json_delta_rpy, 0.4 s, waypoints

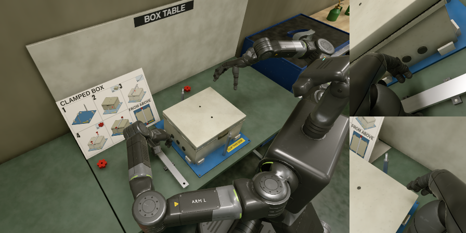R 402 -209 250, -4 37 -93, 100 -1 -5, 96, tips 15 -10 124, 21 99 126, 4 104 125, -12 104 122, -28 103 103. L 463 185 84, -2 2 -100, 12 99 2, 60, tips 15 -9 124, 24 -84 125, 6 -85 125, -10 -40 66, -21 -39 59. Base. Camera 65 588 943, 41 -52 -75, -77 -63 1

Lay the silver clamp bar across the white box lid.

{"right": {"position": {"x": -10.8, "y": -19.3, "z": -0.6}, "rotation": {"roll": -1.7, "pitch": -2.6, "yaw": 6.2}, "thumb": {"thumb_x": -0.1, "thumb_y": -0.2, "thumb_z": 0.3}, "index": {"index_x": -0.1, "index_y": 4.0, "index_z": -1.3}, "middle": {"middle_x": 0.0, "middle_y": 0.2, "middle_z": 0.0}, "ring": {"ring_x": 0.5, "ring_y": -0.7, "ring_z": 0.0}, "little": {"little_x": 0.0, "little_y": 0.2, "little_z": 0.3}}, "left": {"position": {"x": -7.2, "y": -5.8, "z": -26.7}, "rotation": {"roll": -1.1, "pitch": -1.0, "yaw": -7.5}, "thumb": {"thumb_x": 0.0, "thumb_y": 0.4, "thumb_z": 0.0}, "index": {"index_x": 0.0, "index_y": -0.1, "index_z": 0.0}, "middle": {"middle_x": 0.0, "middle_y": 0.2, "middle_z": 0.0}, "ring": {"ring_x": -0.1, "ring_y": -0.1, "ring_z": -0.3}, "little": {"little_x": 0.3, "little_y": 0.0, "little_z": 0.0}}, "base": {"forward": -0.1, "left": -0.1, "turn_left": 0.0}}
